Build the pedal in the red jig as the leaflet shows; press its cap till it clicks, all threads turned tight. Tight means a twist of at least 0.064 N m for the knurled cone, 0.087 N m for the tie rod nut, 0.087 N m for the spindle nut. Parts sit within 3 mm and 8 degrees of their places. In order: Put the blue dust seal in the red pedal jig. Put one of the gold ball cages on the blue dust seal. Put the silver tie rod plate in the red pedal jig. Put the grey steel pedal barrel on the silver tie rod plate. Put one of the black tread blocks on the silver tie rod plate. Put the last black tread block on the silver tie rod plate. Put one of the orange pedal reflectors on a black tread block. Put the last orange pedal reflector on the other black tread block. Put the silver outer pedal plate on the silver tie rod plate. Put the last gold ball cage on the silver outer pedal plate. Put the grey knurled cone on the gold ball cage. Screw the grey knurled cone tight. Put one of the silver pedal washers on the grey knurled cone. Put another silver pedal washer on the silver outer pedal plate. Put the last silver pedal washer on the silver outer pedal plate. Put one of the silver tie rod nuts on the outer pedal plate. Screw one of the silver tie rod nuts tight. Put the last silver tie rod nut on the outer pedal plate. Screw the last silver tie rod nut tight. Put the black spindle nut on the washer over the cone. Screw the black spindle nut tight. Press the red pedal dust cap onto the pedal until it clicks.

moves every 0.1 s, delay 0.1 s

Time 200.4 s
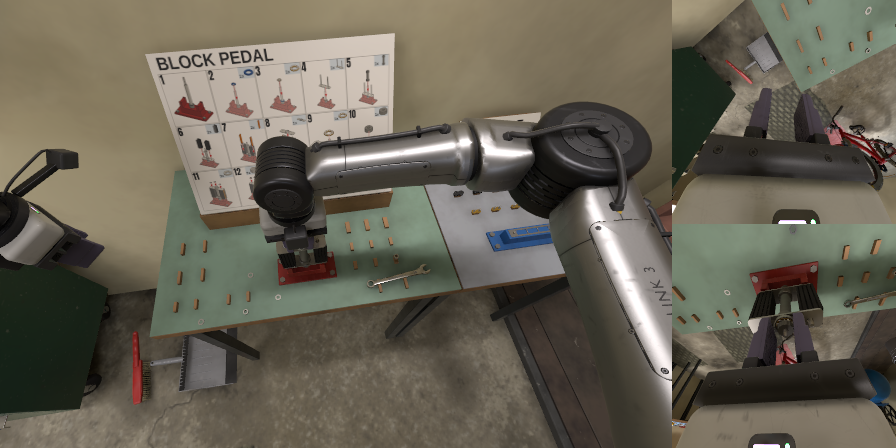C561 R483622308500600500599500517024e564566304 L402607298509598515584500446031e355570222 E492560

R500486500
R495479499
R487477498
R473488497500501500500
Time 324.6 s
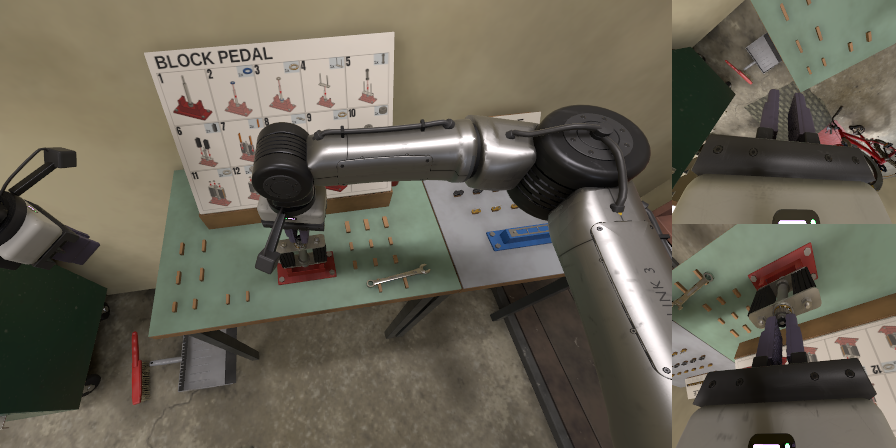C561 R483619311500600501402500519009e564567304 L402606297510598515584500446015e355561221 E492560

R503500498500562500500e503497500
R502500497500562500500
R501500496500562501500e503496499
R500500495500562501500e503495499
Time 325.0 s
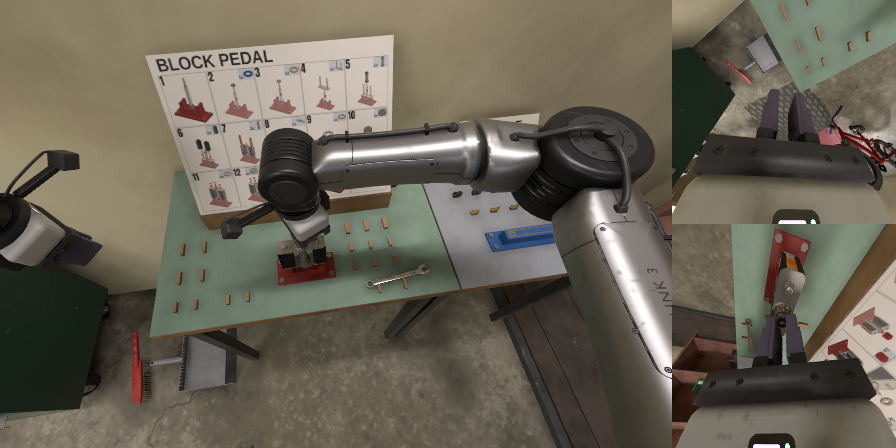C561 R485620309501600500453500588009e565568304 L403608297510598515584500446015e355561221 E492560

R499500495500562500500
R498500495500562500500
R497500496500562500500
R496500496500562500500
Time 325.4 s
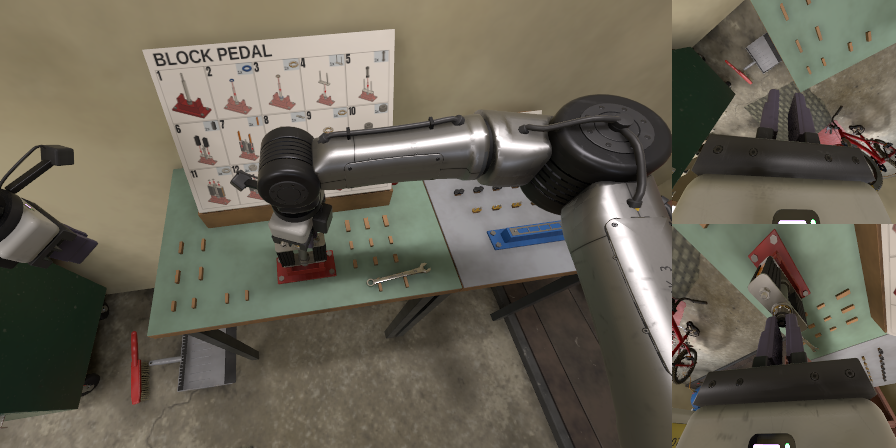C561 R485618307501600500539500592009e566564304 L402605297510598515584500446015e355560221 E492560

R495500497500562501500e496495500
R494500498500562501500
R494500499500562500500
R494500500500562500500
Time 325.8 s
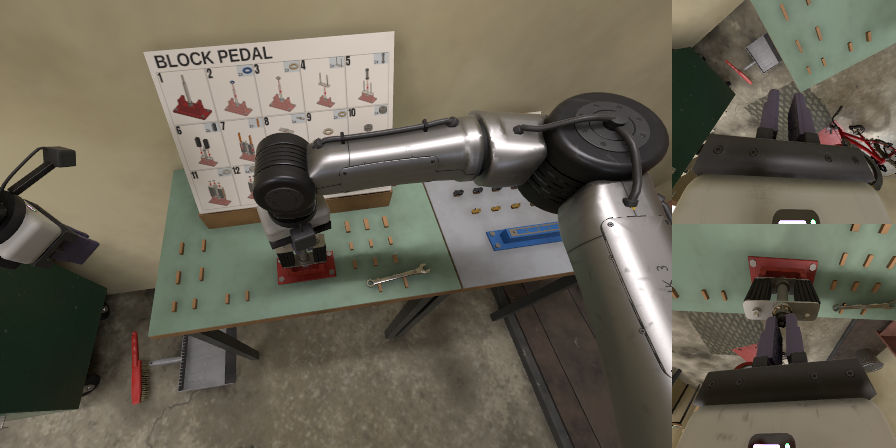C561 R484619306501600499596500527009e565563304 L403606297509598515584500446015e355560221 E492560

R494500501500562500500e495497500
R494500502501562501500e495495500
R494500503501562501500e495496500
R495500504500561500500e495495499
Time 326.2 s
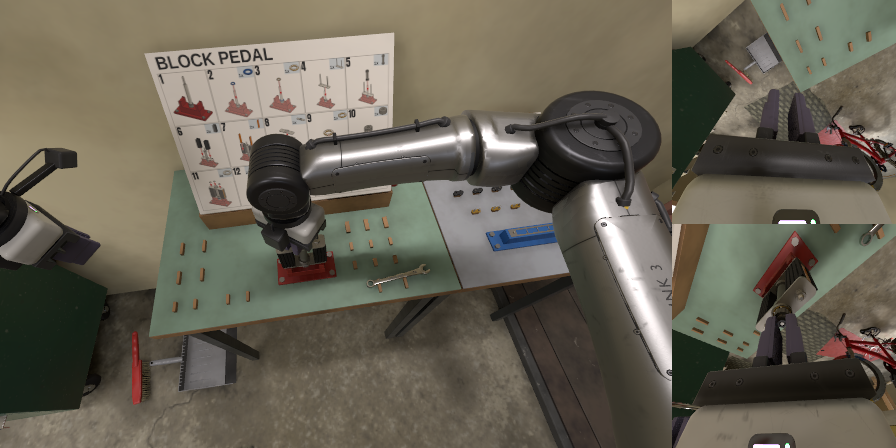C561 R481620306500600500581500442009e562563304 L402607297510598515584500446015e355561221 E492560

R496500504500557500510
R498500503501537500506
R498500501501515501500
hold
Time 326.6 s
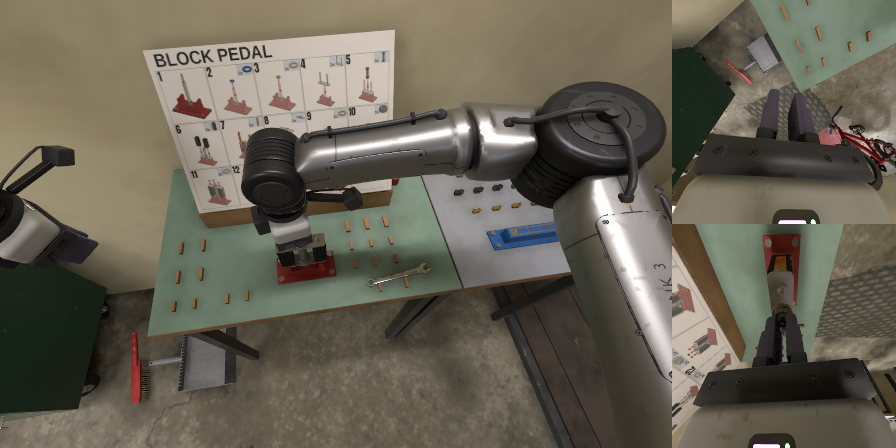C561 R480618307500600500528500404009e561560304 L402606297510598515584500446015e355560221 E492560

R500500500500500500500
hold
R501500500500496500500
R501500499500475500500
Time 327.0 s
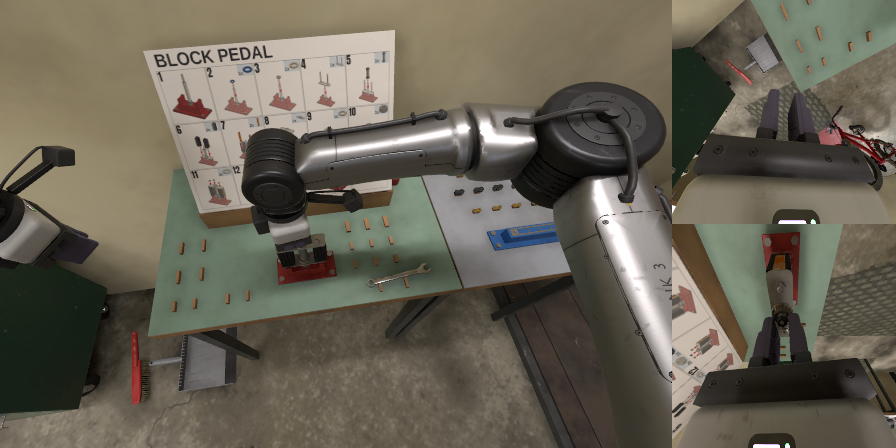C561 R480618307500600500528500404015e561561304 L402606297510598515584500446015e355560221 E492560

R502500497500453500500
R503500496500442500500e503501500
R504499496500440500500
R505499498500440500500
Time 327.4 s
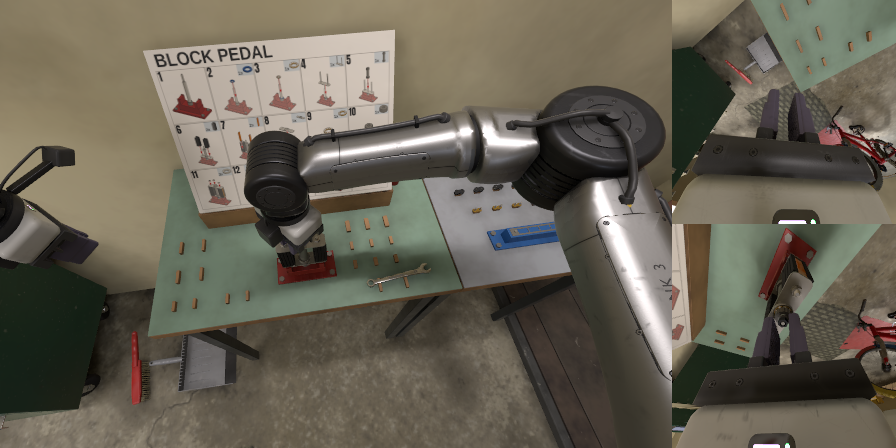C561 R481618306500600500581500441015e562562304 L402606297510598515584500446015e355560221 E492560

R505500499500439500500
R505500500500439500500e504501500
R505500501500439500500
R504500502500440500500
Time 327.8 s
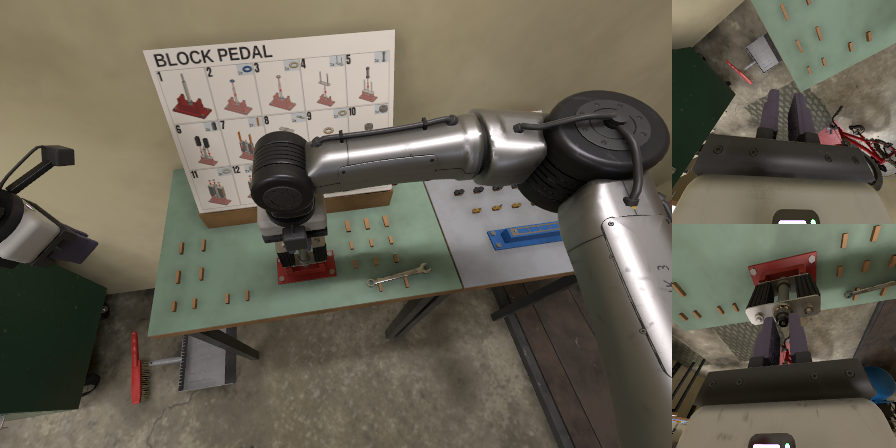C561 R483618306500600500597500525015e564563304 L402605297510598515584500446015e355560221 E492560

R504501503500440500500
R503500504500440500500e503500500
R503500505500439500500
R501500505501439500500
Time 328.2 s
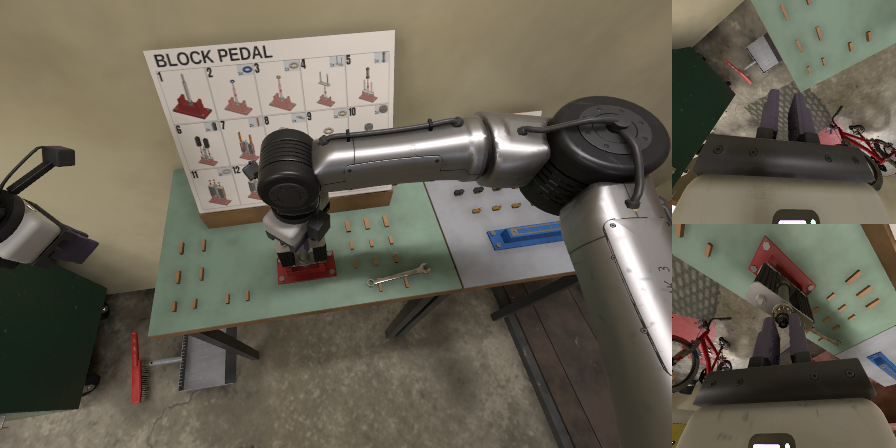C561 R485619307500600499544501590015e566565304 L402606297509598515584500446015e355561221 E492560

R500501505501440500500
R499500504500440500500e499500500
R498500505500440500500
R497499505500439500500
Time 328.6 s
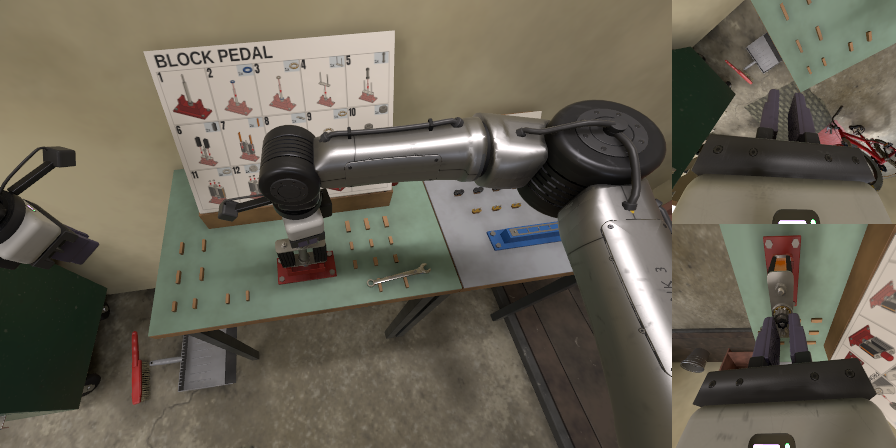C561 R485619309500600500459500591015e566566304 L402606297509598515584500446015e355560221 E492560

R496500504500439500500
R496500502500439500500e496500500
R496500501501440500500e496498500
R495500501501440500500e496499500
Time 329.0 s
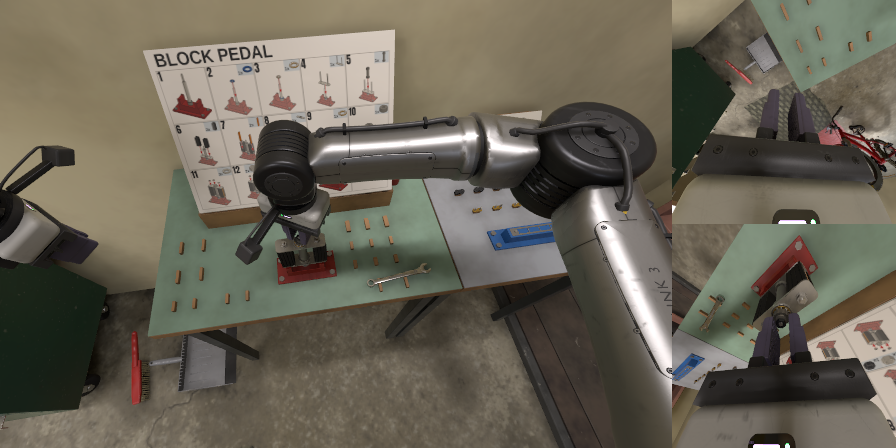C561 R483618310500600500404500527015e565566304 L402605297509598515584500446015e355560221 E492560

R495500500500439500500
R495500498500439500500
R496500497500444500493
R497500498500464500500
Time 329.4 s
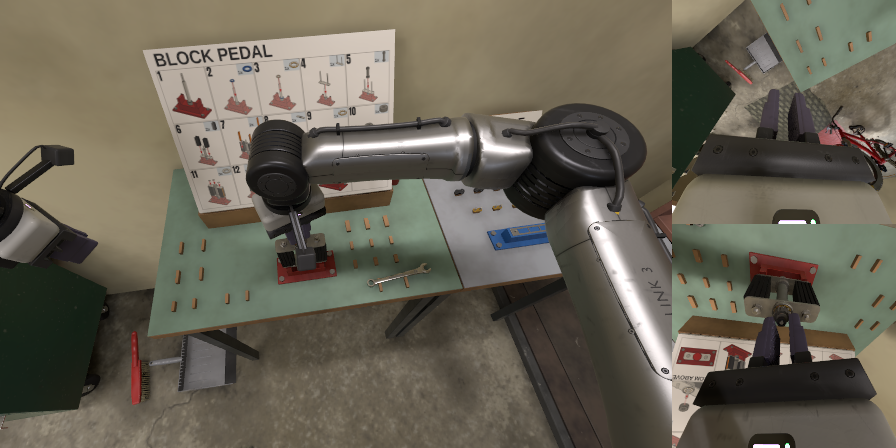C561 R481618310500600500417500444015e563567304 L402605297509598515584500446015e355560221 E492560

R499500500500486500500
hold
hold
hold
R500500500500504500497
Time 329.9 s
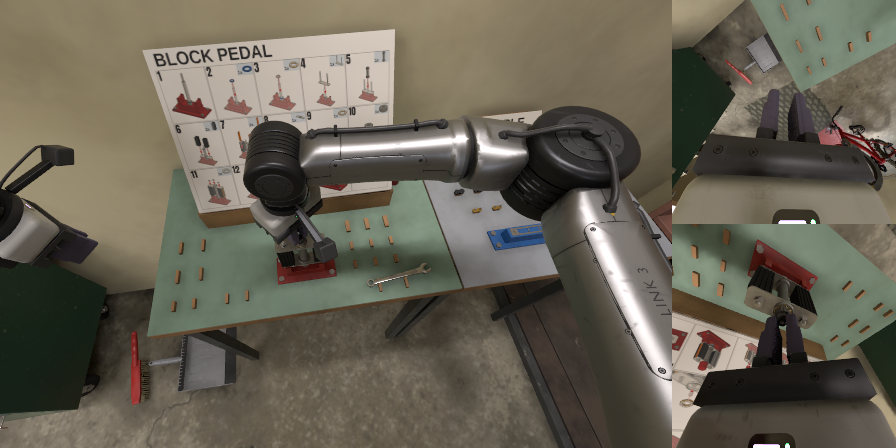C561 R481618310500600500431500428010e562568304 L402605297510598515584500446015e355560221 E492560

R501500501500524500500e501496500
R503500502500546500500
R504500501500558500500
R504500500500561500500e504499500
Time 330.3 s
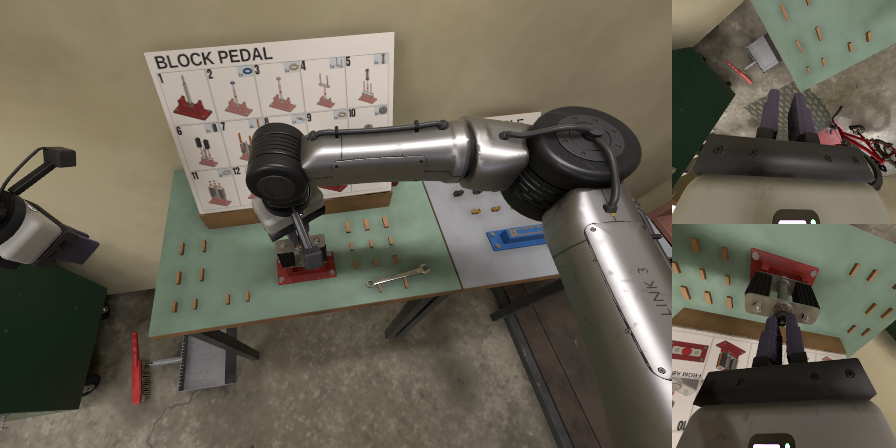C561 R482619311500600500411500454009e563568304 L402606297509598515584500446015e355561221 E492560

R504500499500561500500e504497500
R504500498500560500500e505495499
R503500497500560500500e504496500
R502500496500560500500
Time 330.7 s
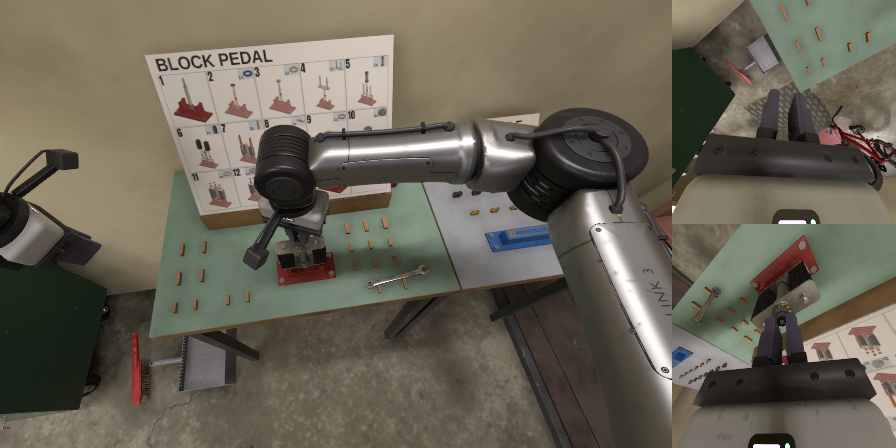C561 R484619311500600500408500538009e565567304 L403607297510598515584500446015e355561221 E492560

R501500495500561500500
R500500495500561501500e502498499
R499500495500561501500e501496500
R498500495500560500500e498497500
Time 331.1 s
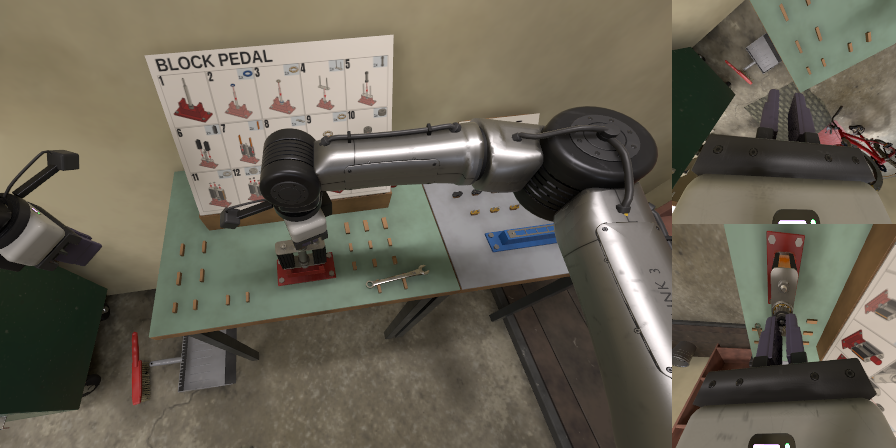C561 R485619309500600500470500595009e566566304 L403607297510598515584500446015e355561221 E492560

R496500495500560500500e498496500
R495500496500560501500e496499500
R494500497500561501500e495498500
R494500498500561501500e495497500
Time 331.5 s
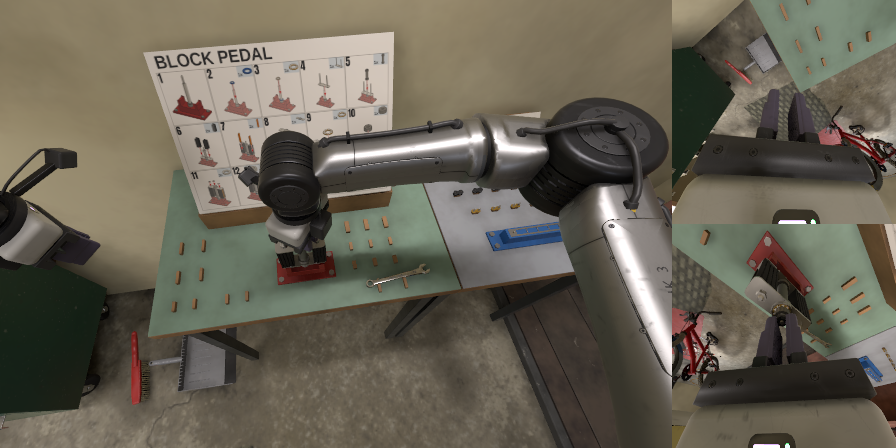C561 R485619307501600500554500584009e566565304 L403607297510598515584500446015e355561221 E492560

R493500499501560500500e495498500
R493500500501560500500e494497500
R493500501501561501500e495498500
R493500502500561501500e495498500
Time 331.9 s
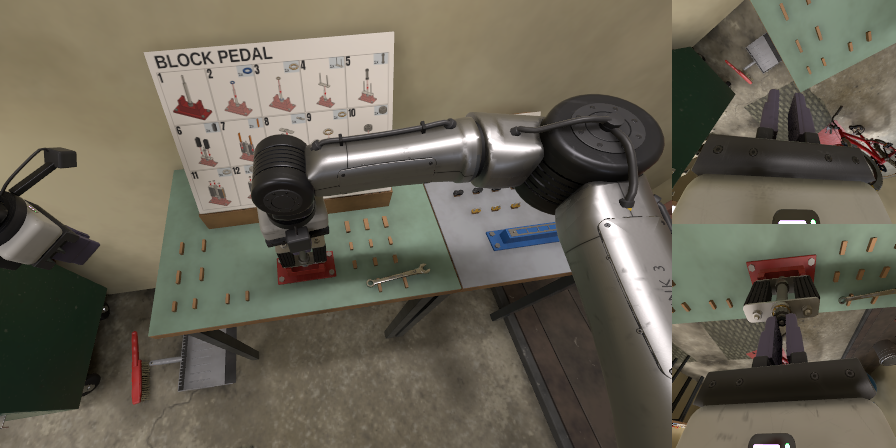C561 R483619305501600500599499513009e564564304 L403606297510598515584500446015e355561221 E492560

R494500504500560501500e495497500
R495500504501560500500e495496500
R496500505501561500500e496495499
R497500505500557500506e497495499
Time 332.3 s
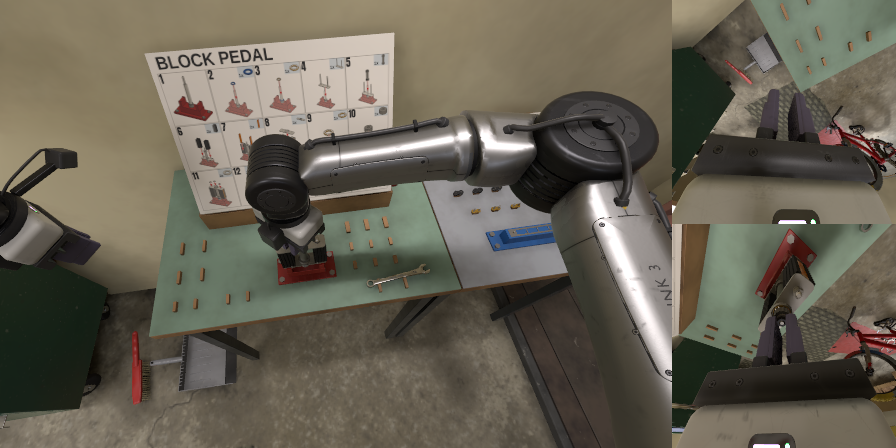C561 R481620306500600500574499432009e562563304 L402607297509598515584500446015e355561221 E492560

R498500504500536501500e498499500
R499500502501514500500
hold
hold
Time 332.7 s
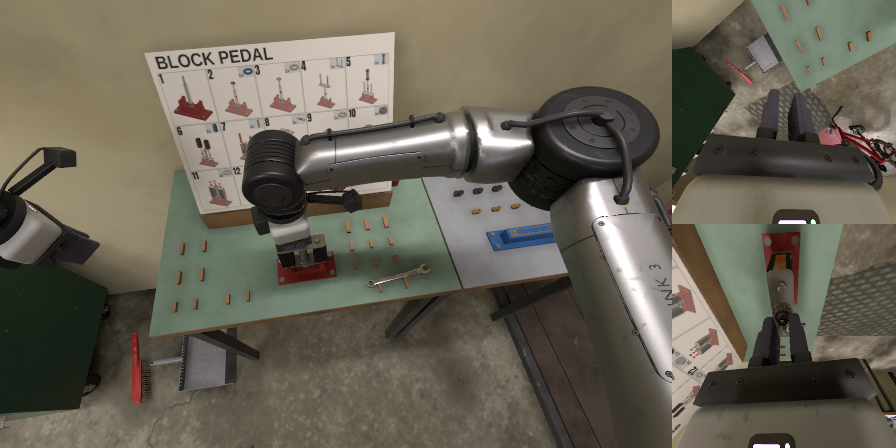C561 R480620308500600500528500404015e561562304 L402606297509598515584500446015e355561221 E492560

hold
hold
hold
R501500498500475500500
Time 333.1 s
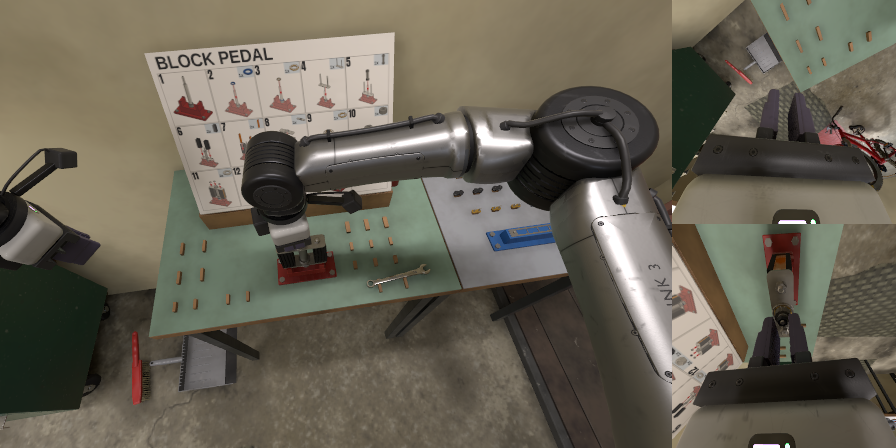C561 R480619307500600500528500404015e561562304 L402607297509598515584500446015e355561221 E492560

R502500496500451500500
R504500496500440500500e504502500
R504500497500440500500e505502500
R505500498500440500500e505502500
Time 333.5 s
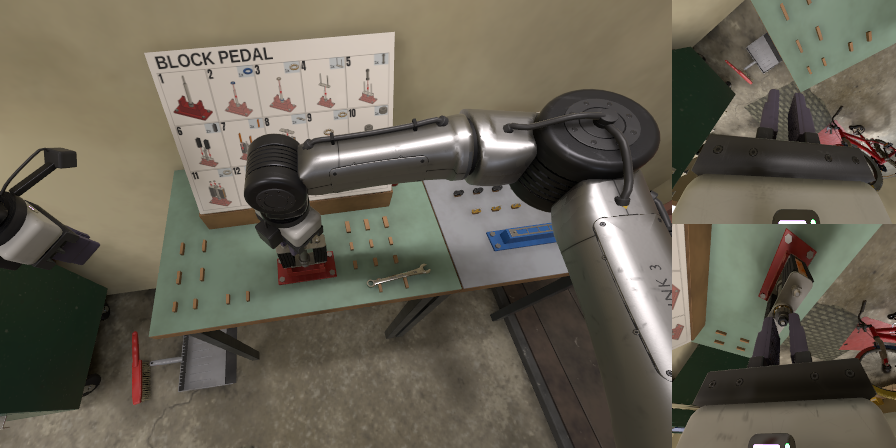C561 R481619306500600500581500441015e562562304 L402606297510598515584500446015e355560221 E492560

R505500499500440500500e505502500
R505500500500440500500
R505500501500439499500
R505500502500439499500
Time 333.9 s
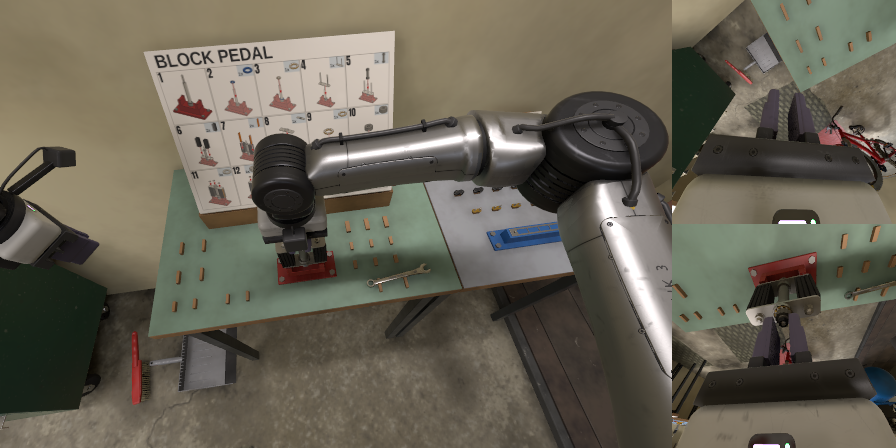C561 R483619306500600500597500524015e564563304 L402606297510598515584500446015e355560221 E492560

R504500503499439500500e505502500
R503500504500440500500e503501500
R502500505500440500500e503501500
R501500505500440500500e501502500
